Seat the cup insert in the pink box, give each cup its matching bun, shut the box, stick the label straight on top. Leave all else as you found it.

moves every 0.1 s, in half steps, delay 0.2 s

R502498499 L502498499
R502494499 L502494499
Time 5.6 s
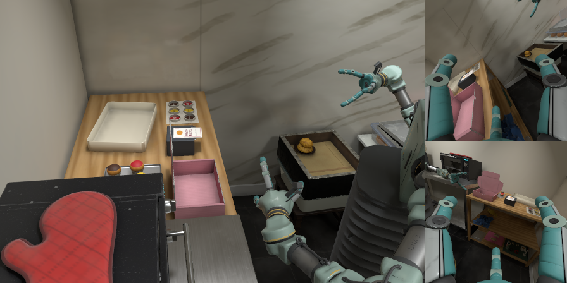C533 R644662595410507456460532586142t500418647i571541647m429541647e726703577 L549679464507507599600504492142t500582647i571459647m429459647e583659349

R502488499e498490501 L502488499e498490501
R502476499e498478501 L502476499e498480501
R502464499e500464500 L501464497e498466501
R502452499e500454500 L501452497e498456501
R502442499e499446503 L502442499e498448501
R501434497e498442505 L502434499e498442501
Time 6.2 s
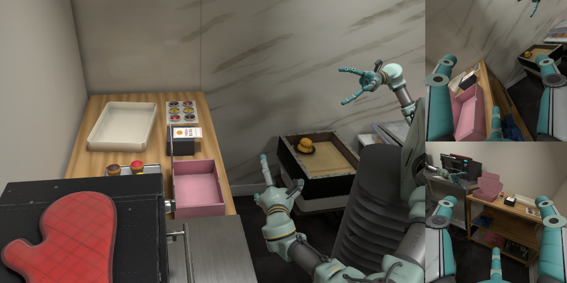C533 R644658596411507456460533586142t500418647i571541647m429541647e726698577 L549675464507507599600504492142t500582647i571459647m429459647e583655349

R501434497e498442505 L502434499e500444500
R504438498e499444503 L502440499e500446500
R504442498e498446501 L502442499e498446501
R502444499e498446501 L502444499e498446501
R502446499e500446500 L502446499e498448501
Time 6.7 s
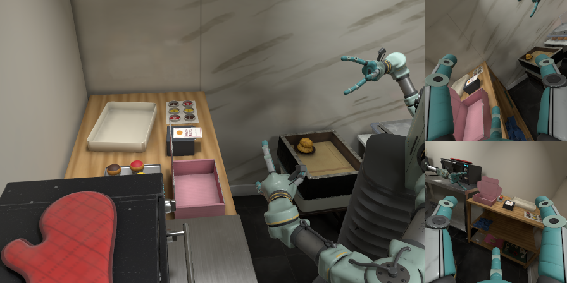C533 R644645595410507456460533586142t500418647i571541647m429541647e726686578 L549663464507507599600504492142t500582647i571459647m429459647e584643348

R502446499e500446500 L502444499e498448501
R502446499e500446500 L502446499e498448501
R501444497e498446501 L502442499e498446501
R501446497e500446500 L502444499e498446501
R501444497e498446501 L502444499e498446501
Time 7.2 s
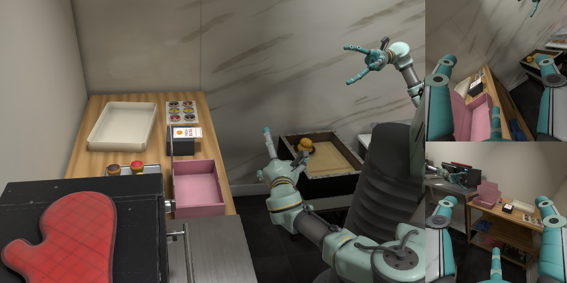C533 R644634596411507456460533586142t500418647i571541647m429541647e726675578 L549652464507507599600504492142t500582647i571459647m429459647e584632349

R502446499e500446500 L501446497e498448501
R504444498e498446501 L501446497e498448501
R504444498e500446500 L501446497e498448501
R504444498e500446500 L504446498e498448501
R502444499e498446501 L504444498e498448501
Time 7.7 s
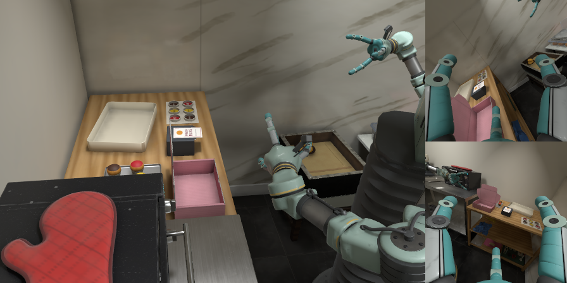C533 R644623595411507456460533586142t500418647i571541647m429541647e726664578 L549640464507507599600504492142t500582647i571459647m429459647e584620349

R502446499e498446501 L504444498e498448501
R502446499e498446501 L502444499e498448501
R502446499e500448500 L502446499e497448504
R502448499e499450498 L502448499e497450504
R502456499e500452496 L502456499e497452504
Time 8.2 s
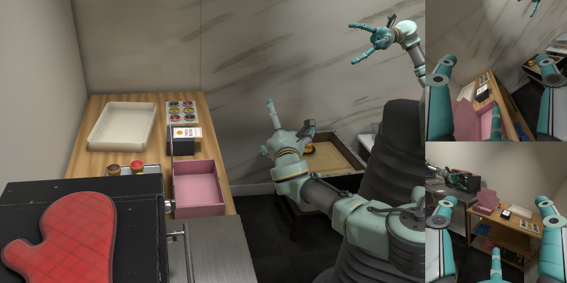C533 R644612596411507456460533586142t500418647i571541647m429541647e726653578 L549629464507507599600504492142t500582647i571459647m429459647e584609348

R501466497e501460493 L502466499e497462504
R503480496 L502480499e497476504
hold
hold
R502496499
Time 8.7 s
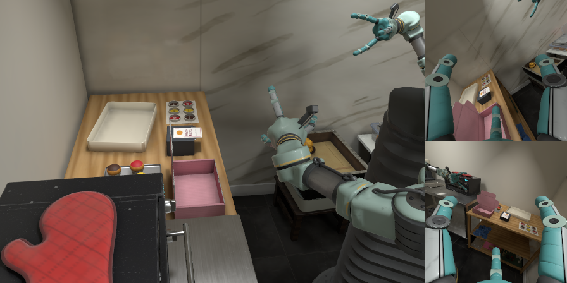C533 R644605595411507456460533586142t500418647i571541647m429541647e726646576 L549622464507507599600504492142t500582647i571459647m429459647e583602349

hold
hold
hold
hold
B502498505
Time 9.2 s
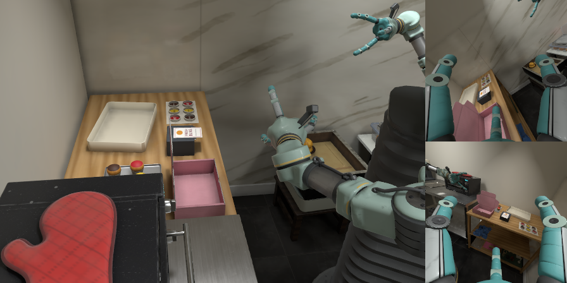C533 R644605595411507456460533586142t500418647i571541647m429541647e726646577 L549622464507507599600504492142t500582647i571459647m429459647e583602349

B505495513
B508491522
B512487530
B515483538
B519480546
B521478553
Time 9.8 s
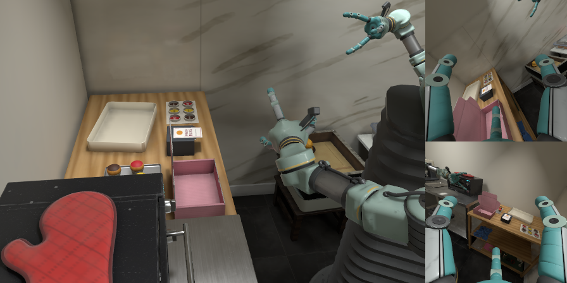C533 R633604598414507450454532583142t500418647i571541647m429541647e714646588 L547622460500507600600504499142t500582647i571459647m429459647e591602348

B524475560
B527473566
B529471572
B531470576
B533468580
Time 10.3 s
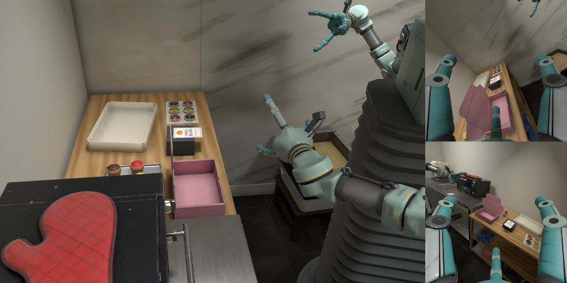C533 R598605603426507433438532571142t500418647i571541647m429541647e678646611 L544622450479507598598504521142t500582647i571459647m429459647e612602350

B534467583
B534466585
B535465585
B535465585
B535466584
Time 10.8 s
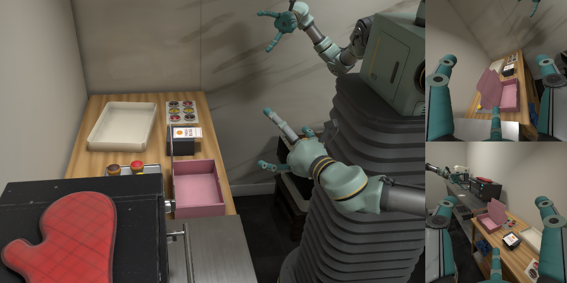C533 R549605597450507414420533550142t500418647i571541647m429541647e623646628 L543622435451507587587504549142t500582647i571459647m429459647e638602359

B534467583
B533468580
B531469577
B530471573
B527473568
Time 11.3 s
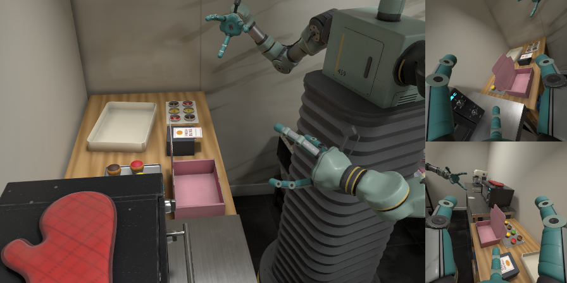C533 R504605577478507403408533523142t500418647i571541647m429541647e566646628 L546622420427507569569504572142t500582647i571459647m429459647e659602376

B525475561
B522477554
B519480547
B515483540
B512487532
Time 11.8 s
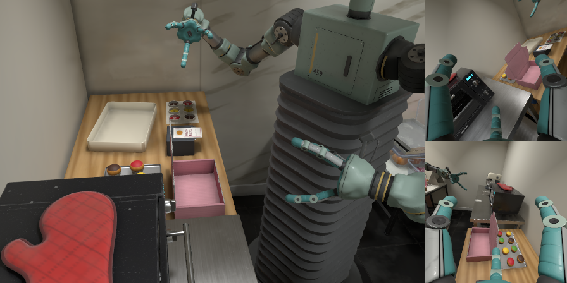C533 R475605553500507400406533502142t500418647i571541647m429541647e526646617 L552622410414507550551504586142t500582647i571459647m429459647e672602391

B509490524
B506494515
hold
hold
hold
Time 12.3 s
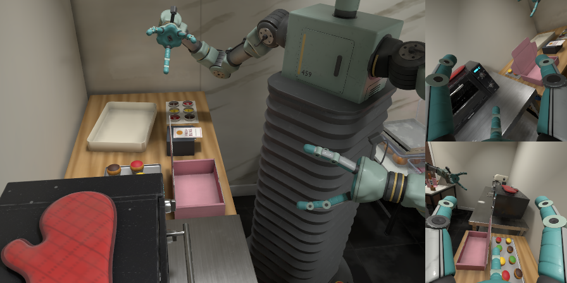C533 R465605541510507401406533493142t500418647i571541647m429541647e512646612 L555622406410507542542504590142t500582647i571459647m429459647e675602398

hold
hold
hold
E498502
E481517
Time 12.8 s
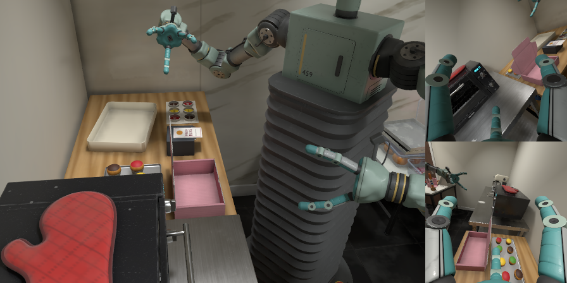C533 R466605541510507401406533493142t500418647i571541647m429541647e512646612 L555622406410507542542504590142t500582647i571459647m429459647e675602397

E451544
E418575
E394596
E388601
E403587
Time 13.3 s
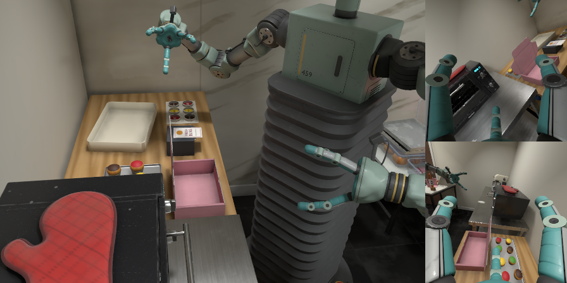C533 R466605541509507401406533493142t500418647i571541647m429541647e512646612 L555622406410507542542504590142t500582647i571459647m429459647e675602397

E436558
hold
hold
hold
hold
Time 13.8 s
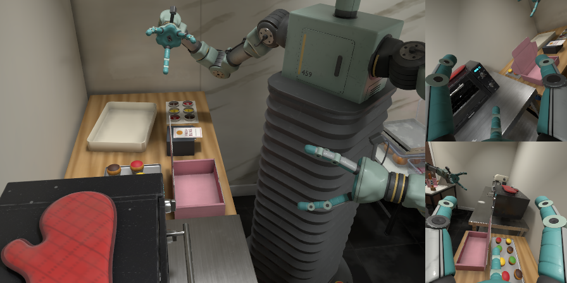C533 R466605541509507401406533493142t500418647i571541647m429541647e512646612 L555622406410507542542504590142t500582647i571459647m429459647e675602397

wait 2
Rt500504500i498499499m502499499
Rt500506501
Rt500528507i498499499m502499499
Rt500529506i495497500m505497500
Rt500529505i495497501m505497501
Rt500523501
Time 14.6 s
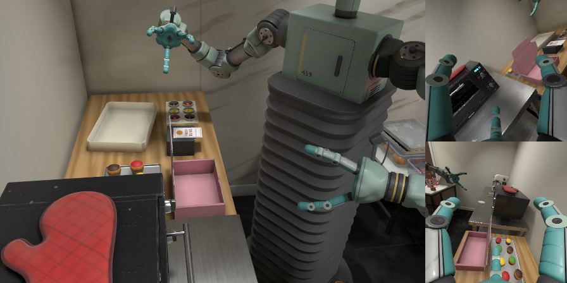C533 R466605541509507401406533493133t500434651i568539646m432539646e512646612 L555622406410507542542504590142t500582647i571459647m429459647e675602397

Rt500517499i498499500m502499500
Rt500512498
Rt500509498
Rt500508497
Rt500509496
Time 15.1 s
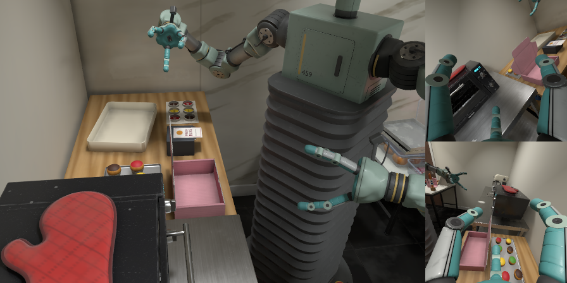C533 R466605541509507401406533493104t500466652i563536647m437536647e512646612 L555622406410507542542504590142t500582647i571459647m429459647e675602397

Rt500508495
Rt500505497
hold
hold
hold
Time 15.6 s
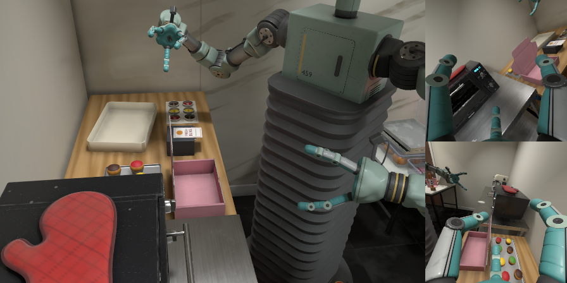C533 R466605541509507401406533493096t500477647i563536646m437536646e512646612 L555622406410507542542504590142t500582647i571459647m429459647e675602397

R506496503
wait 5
R500496500498500498500
R496492498497502496500
R493488495493504491500e498500500
R487484492490506485500
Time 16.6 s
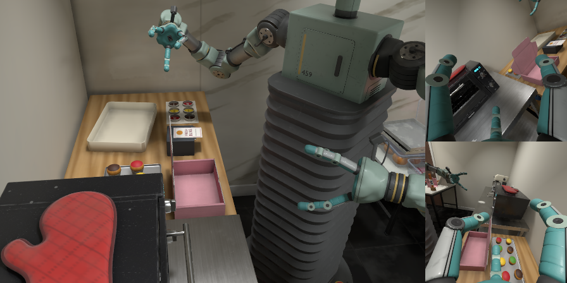C533 R466604541509507401406533493096t500477647i563536646m437536646e512646611 L555622406410507542542504590142t500582647i571459647m429459647e675602397

R483480490486506478500e500498502
R477474487481508474500e498500498
R471470487478510467500e500500500
R467468486474510461500e500504496
R461464489471510454500e498504496
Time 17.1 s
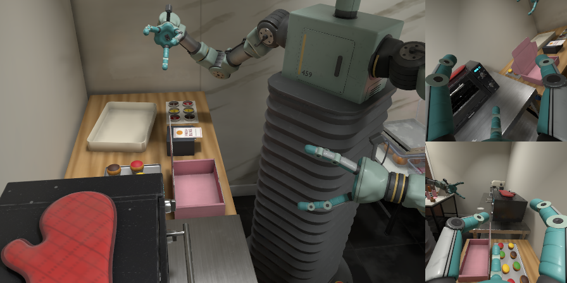C533 R462600539506497400411545494096t500477647i563536646m437536646e512646611 L555622406410507542542504590142t500582647i571459647m429459647e675602397

R453462490466510450500e499504494
R446460494462512443500e499506494
R438462497459512437500e501506494
R431466504454510430500e501506494
R422472509451508424500e501506494
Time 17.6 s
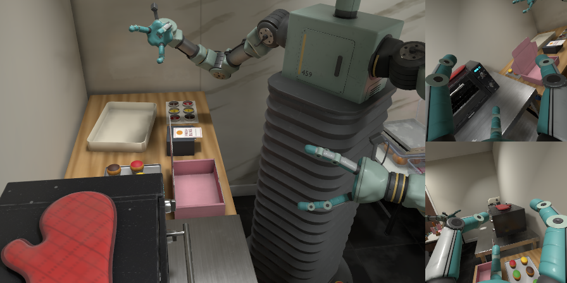C533 R452593537493475404431571486096t500477647i563536646m437536646e512647610 L555622406410507542542504590142t500582647i571459647m429459647e675602397

R416480516447508419500e501508492
R409492521444508415500e499508492
R404504527442506413500e501508492
R401520533438506410500e501508492
R399536536436506410500e499506492
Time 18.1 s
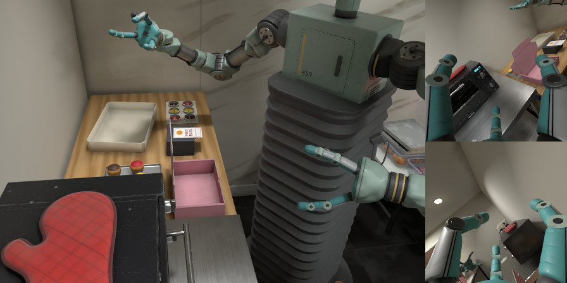C533 R434588539467453418476588459097t500477647i563536646m437536646e512648609 L555622406410507542542504590142t500582647i571459647m429459647e675602397

R401554539434508410500
R405572539434510410500
R411588540436512412500
R419600541436512414500
R431612540437514418500
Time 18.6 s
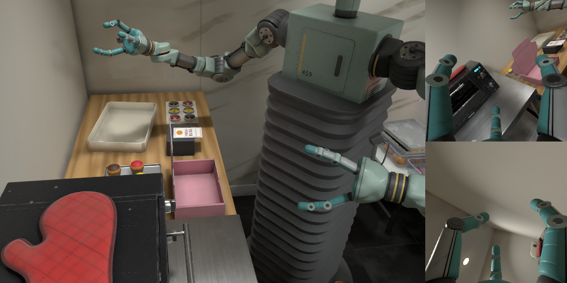C533 R412598547432454443524559423097t500477647i563536646m437536646e513649608 L555622406410507542542504590142t500582647i571459647m429459647e675602397

R443620538441518420500e498504496
R456624533444520425500e498502496
R468622530450522432500e498500498
R478620530453522438500e498502496
R489614527458522443500e498502496
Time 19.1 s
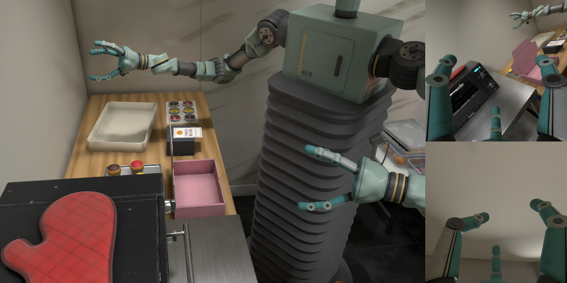C533 R398623555407482467533503406097t500477647i563536646m437536646e513651607 L555622406410507542542504590142t500582647i571459647m429459647e675602397

R497608524464522447500e498504496
R504596521469520454500e496502498
R508584517474520461500e496502498
R510570513480516467500e496500498
R511554511485514474500e496500498
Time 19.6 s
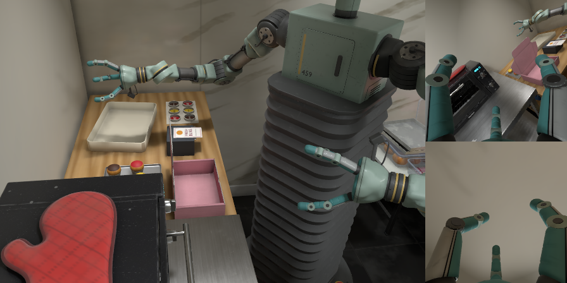C533 R396647561402512483512467407097t500477647i563536646m437536646e513651606 L555622406410507542542504590142t500582647i571459647m429459647e675602397

R509540509488510480500e498500498
R507526507491508487500e498500498
R505512505
R504504502
hold
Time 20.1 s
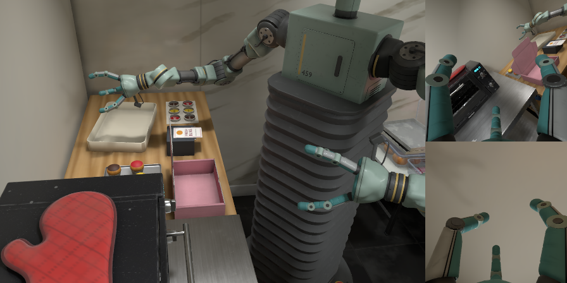C533 R397658563404526489498456410097t500477647i563536646m437536646e513651606 L555622406410507542542504590142t500582647i571459647m429459647e675602397

hold
hold
R520504518497506494500
R540512539493510487500
R563520564490518479500
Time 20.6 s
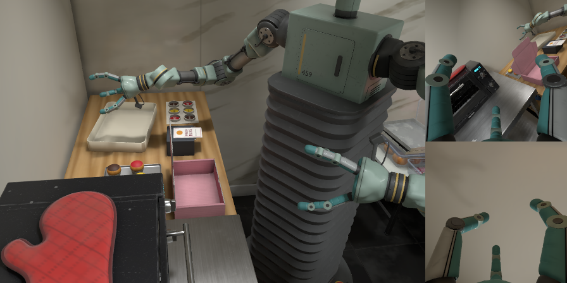C533 R398659563404528490496456410097t500477647i563536646m437536646e513652606 L555622406410507542542504590142t500582647i571459647m429459647e675602397

R579526580489524473500
R588530587488528468500
R590532589486530466500
R588532589486532466500
R586532589486532466500
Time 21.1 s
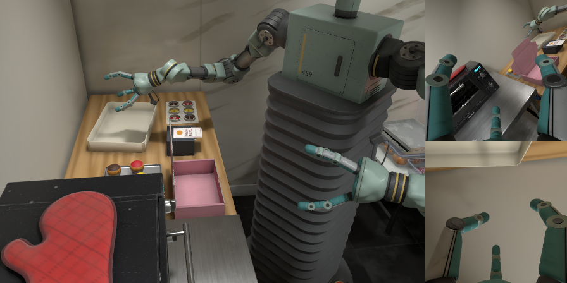C533 R413665579411545502473452417096t500477647i563536646m437536646e525652613 L555622406410507542542504590142t500582647i571459647m429459647e675602397

R586534587486532466500
R586536587486530464500
R584542587486530464500
R582544586486530464500
R580550586486530464500
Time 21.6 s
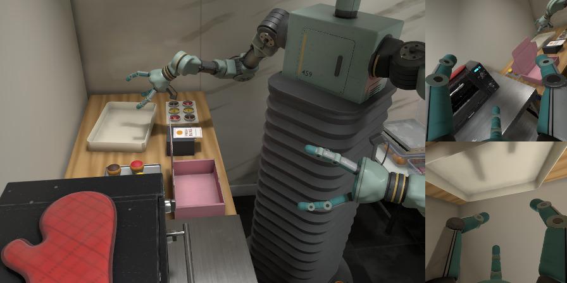C533 R431673597427566515444454431096t500477647i563536646m437536646e536651618 L555622406410507542542504590142t500582647i571459647m429459647e675602397

R576554586486528464500
R571554583484526464500
R567554580482526464500
R563548580480526463500
R559544580480526465500
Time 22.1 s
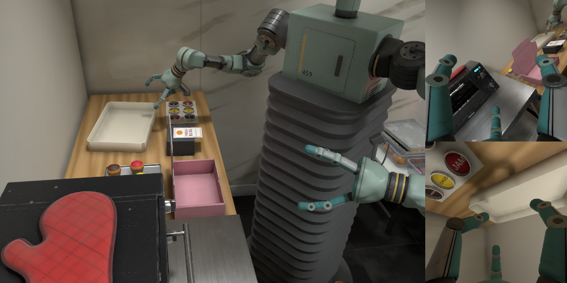C533 R448685615450584519422465449096t500477647i563536646m437536646e544647623 L555622406410507542542504590142t500582647i571459647m429459647e675602397

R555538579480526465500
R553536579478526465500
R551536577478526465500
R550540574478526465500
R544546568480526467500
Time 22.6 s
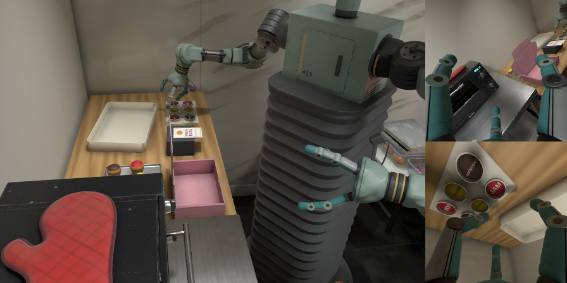C533 R460694631476596512407481469096t500477647i563536646m437536646e544640628 L555622406410507542542504590142t500582647i571459647m429459647e675602397

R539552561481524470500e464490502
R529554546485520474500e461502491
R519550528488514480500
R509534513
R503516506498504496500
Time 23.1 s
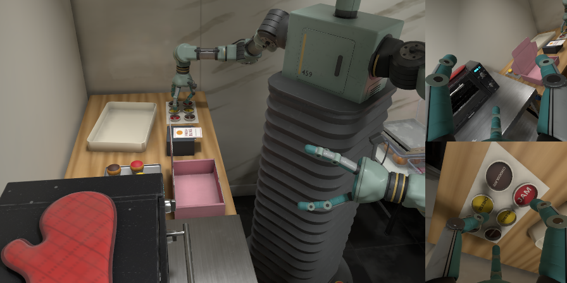C533 R468705642498600501401498486096t500477647i563536646m437536646e537638628 L555622406410507542542504590142t500582647i571459647m429459647e675602397

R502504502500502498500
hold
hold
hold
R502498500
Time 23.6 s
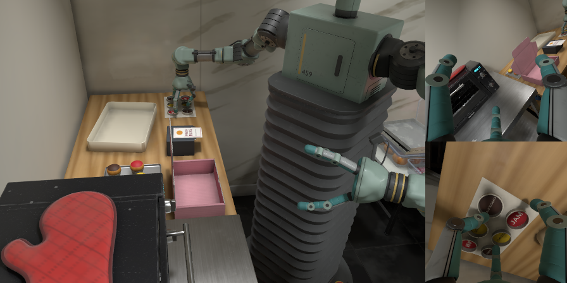C533 R468708642500600500401500488096t500477647i563536646m437536646e535638627 L555622406410507542542504590142t500582647i571459647m429459647e675602397

R502498504
R498498520
R491498541
R485498559
R482500566
R483504560
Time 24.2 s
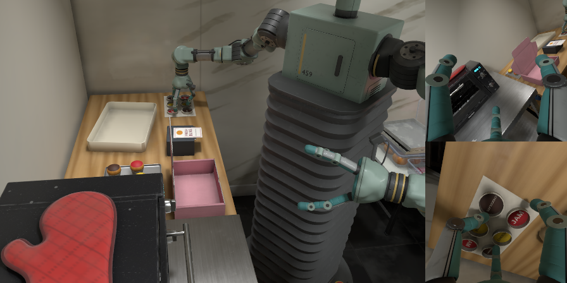C533 R467708648500600500401500488096t500477647i563536646m437536646e532637627 L555622406410507542542504590142t500582647i571459647m429459647e675602397

R486510551500498502500
R492518531
R498524516
R501528506
R502528500
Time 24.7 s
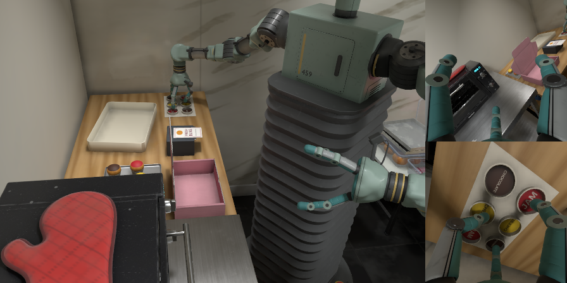C533 R464711657500600499401500487096t500477647i563536646m437536646e524636626 L555622406410507542542504590142t500582647i571459647m429459647e675602397

R502520500
R502510500
hold
hold
Rt500500499
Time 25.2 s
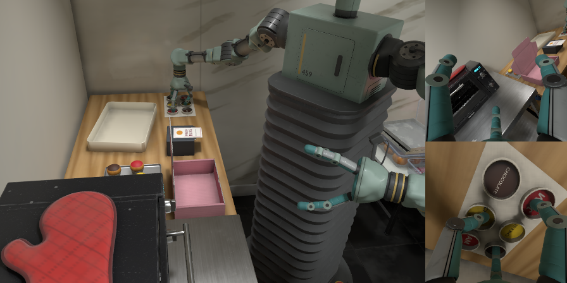C533 R464715657500600500401500487096t500478646i563536646m437536646e523637624 L555622406410507542542504590142t500582647i571459647m429459647e675602397

Rt500501499
R502498502
R499496508t500500501
R499496510
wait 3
Rt500499499
hold
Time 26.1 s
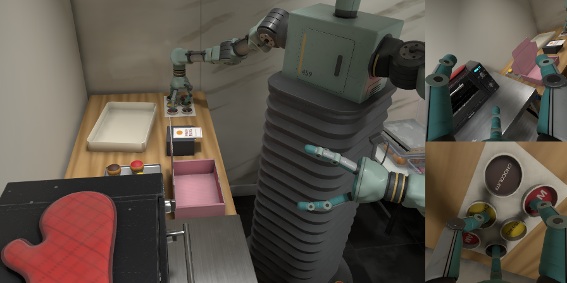C533 R463715658500600500401500487097t500477646i563536646m437536646e521637624 L555622406410507542542504590142t500582647i571459647m429459647e675602397

Rt500504502i496497501m504497501
Rt500504501i492495502m508495502
Rt500505501i492495502m508495502
Rt500505501i493496501m507496501
Rt500505500
Rt500506500i497498500m504498500
Rt500507500i496498500m504498500
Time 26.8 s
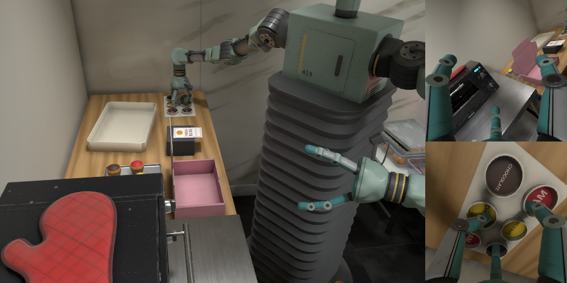C533 R463715658500600500401500487080t500483649i555531648m445532648e521636624 L555622406410507542542504590142t500582647i571459647m429459647e675602397

Rt500507499
Rt500508498
Rt500512495
Rt500513493
Rt500514492m504498500
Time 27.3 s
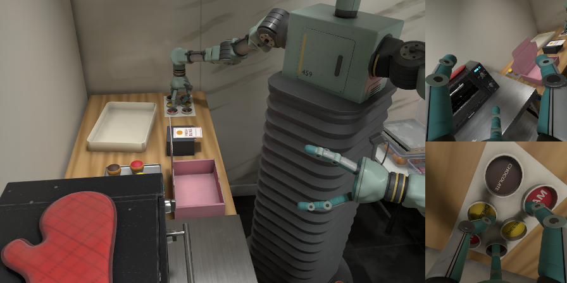C533 R463715658500600500401500487074t500491648i555531648m445532648e521636624 L555622406410507542542504590142t500582647i571459647m429459647e675602397

hold
Rt500502498
hold
R502486500t500500499
R502462500t500502498
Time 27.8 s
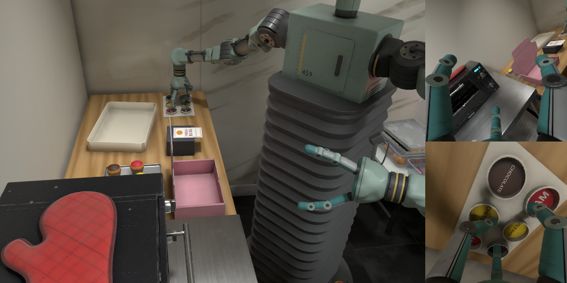C533 R463715658499600500401499487074t500494646i555534647m445534647e521637624 L555622406410507542542504590142t500582647i571459647m429459647e675602397

R505434493t500504498
R511412477t500507497
R522408452
R533412423
R545428397500498498500e580490526
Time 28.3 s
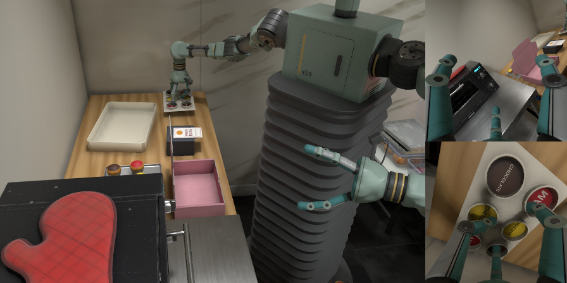C533 R464703655500600500401500487074t500494645i555533648m445533647e529633629 L555622406410507542542504590142t500582647i571459647m429459647e675602397

R551442379e573508511
R552458371e562514503
R548468369500498500500e549518498
R546476367e535518494
R542482364e521512496
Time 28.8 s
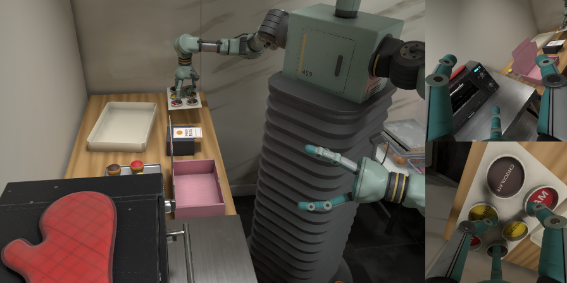C533 R474691632500600501401500486074t500494645i555533648m445533647e544633632 L555622406410507542542504590142t500582647i571459647m429459647e675602397

R541488362498498500500e506502499
R537492361e490494503
R533496361e472492501
R531498361e454494497
R527502360e438496493
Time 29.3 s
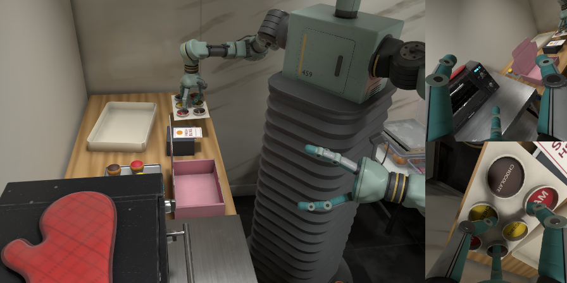C533 R481689603500600502401500485074t500494645i555533648m445533647e545634632 L555622406410507542542504590142t500582647i571459647m429459647e675602397

R525504360e421498485
R521504359e406500477
R521504359e391502465
R521502359e381502454
R523502360e372504440
